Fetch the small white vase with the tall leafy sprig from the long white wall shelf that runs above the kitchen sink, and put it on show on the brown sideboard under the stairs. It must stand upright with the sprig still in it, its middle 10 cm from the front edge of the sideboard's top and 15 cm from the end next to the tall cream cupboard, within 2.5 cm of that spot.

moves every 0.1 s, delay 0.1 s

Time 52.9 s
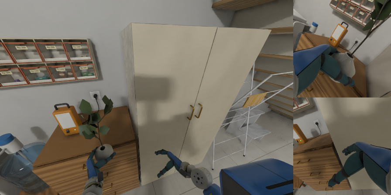C530 R517650323416555499498500600096t515488623i521606624m504606625e591625223 L444629332532522592594501467078t514505624i521412625m503413626e418633208 E482530

L495504544e498500541
L496503544499502500500e499498542
L496503544e500496542
L496503544500502500500e502494540
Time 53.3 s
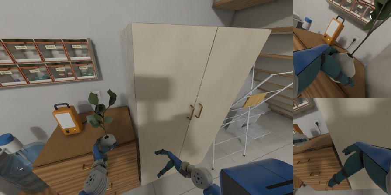C530 R517650323416555499498500600096t515488623i521606624m504606625e591625223 L443631347534522591594501465078t514505624i521412625m503413626e417633220 E482530

L495505544e502493539
L495508542500501499500e504492538
L494512540499501500500e508493535
L495517533e519498526
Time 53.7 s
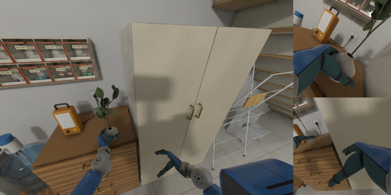C530 R517650323416555499498500600096t515488623i521606624m504606625e591625223 L441635368536522590593500463078t514505624i521412625m503413626e419630240 E482530

L495521524e522500518
L497521515t503472503m501510499
L497516508500500500500
R500499498 L498508502
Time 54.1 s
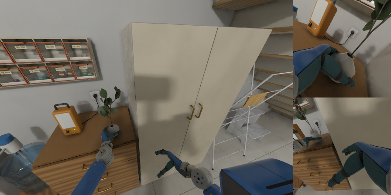C530 R517650323416555499498500600096t515488623i521606624m504606625e591625223 L439644378537523590593500462078t515506625i521412625m504413626e426630245 E482530

hold
hold
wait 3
L499498498
hold
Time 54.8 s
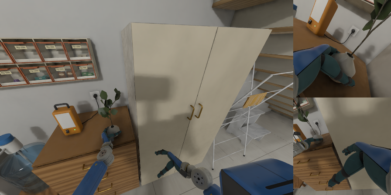C530 R517650323416555499498500600096t515488623i521606624m504606625e591624223 L438645378537523590593500462078t515506625i521412625m504413626e427630245 E482530

hold
L499498499
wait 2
L500499499
L500501498
L500502498
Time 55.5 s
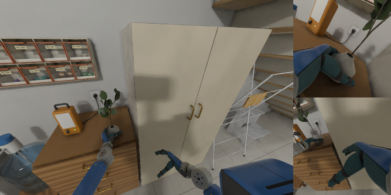C530 R517650323416555499498500600096t515488623i521606624m504606625e591625223 L438646378537523590593500462078t515506625i521412625m504413626e427630245 E482530

L500502498
L500502499
L500502499
L500498499
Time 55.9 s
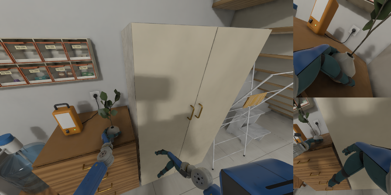C530 R517650323416555499498500600096t515488623i521606624m504606625e591625223 L438647378537523590593500462078t516506625i521412625m504413626e427630245 E482530

hold
hold
Lt500472502m501510499
hold
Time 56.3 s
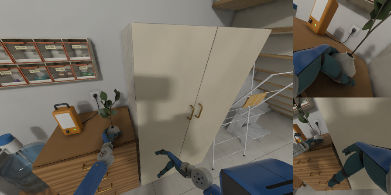C530 R517650323416555499498500600096t515488623i521606624m504606625e591625223 L438647378537523590593500462078t516506625i521412625m504413626e427630245 E482530

hold
Lt500473502i499519500
Lt500487502i499509501m500504500
Lt500501500i500499500m500499500
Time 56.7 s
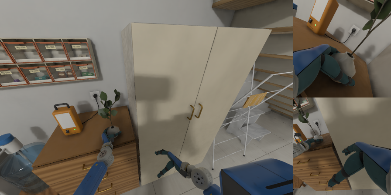C530 R517650323416555499498500600096t515488623i521606624m504606625e591625223 L438647379537523590593500462078t516505625i521412625m504413626e427630246 E482530

Lt500502500i500498500m500497500
Lt500503500i500497500m500496500
Lt500507497i500487499m500481499
Lt500516491i500477494m500476496
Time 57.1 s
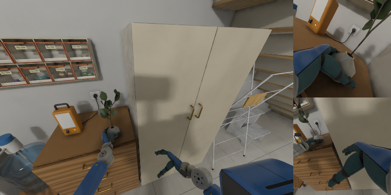C530 R517650323416555499498500600096t515488623i521606624m504606625e591625223 L438647378537523590593500462089t515512623i521406625m504409626e427630245 E482530

Lt503518489i500477493
Lt499516489i500487495m500492497
Lt499502499i500500499
Lt499492505i500505502
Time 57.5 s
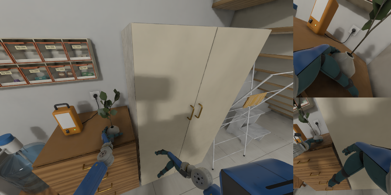C530 R517650323416555499498500600096t515488623i521606624m504606625e591625223 L438647379537523590593500462096t516530612i521382619m504387623e427630246 E482530

Lt501490507i500505502
Lt502493504
Lt502496502
Lt499497501
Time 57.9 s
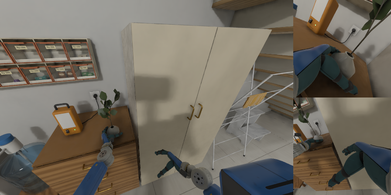C530 R517650323416555499498500600096t515488623i521606624m504606625e591625223 L438647379537523590593500462096t517521619i521388621m504388623e427630246 E482530

L498498494t498504497i500494496m500494496
L495496486
L493493476t497505497m500495496
L492490469t499502498e494509469
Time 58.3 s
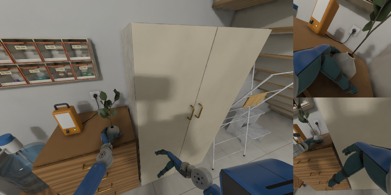C530 R517650323416555499498500600096t515488623i521606624m504606625e591625223 L437646375537523590593500462096t515523617i521383618m504383619e425631240 E482530

L496487462t500501499e498510463
L501485457e497509459
L510483456e496506460
L516482457e499505463
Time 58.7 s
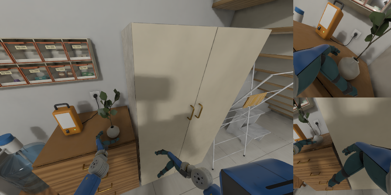C530 R517650323416555499498500600096t515488623i521606624m504606625e591625223 L436642362537523590593500462096t515524616i521382617m504382618e424634229 E482530

L519481459e503504465
L519482461e505503467
L517484465e505501471
L514487471e505500476
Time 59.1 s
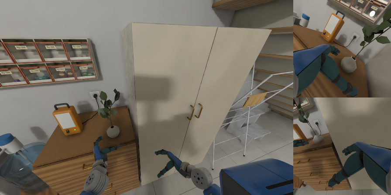C530 R517650323416555499498500600096t515488623i521606624m504606625e591625223 L444634344537523590593500462096t515524616i521382617m504382618e425636212 E482530

L509491481e503500484
L504496491
L501499498
hold
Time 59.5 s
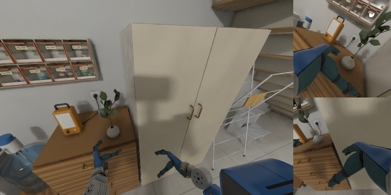C530 R517650323416555499498500600096t515488623i521606624m504606625e591625223 L447632338537523590593500462096t515524616i521382617m504382618e426636208 E482530

hold
hold
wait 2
L500499500
hold
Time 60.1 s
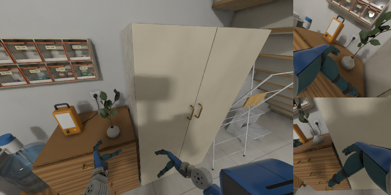C530 R517650323416555499498500600096t515488623i521606624m504606625e591625223 L447632338537523590593500462096t515524616i521382617m504382618e426636208 E482530

hold
hold
hold
hold
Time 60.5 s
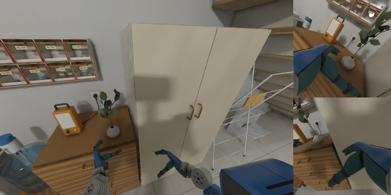C530 R517650323416555499498500600096t515488623i521606624m504606625e591625223 L447632338537523590593500462096t515524616i521382617m504382618e426636208 E482530

hold
hold
hold
hold
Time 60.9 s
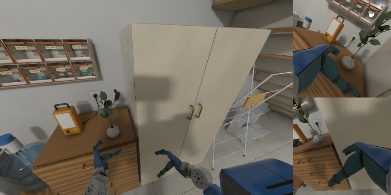C530 R517650323416555499498500600096t515488623i521606624m504606625e591625223 L447632338537523590593500462096t515524616i521382617m504382618e426636208 E482530

done
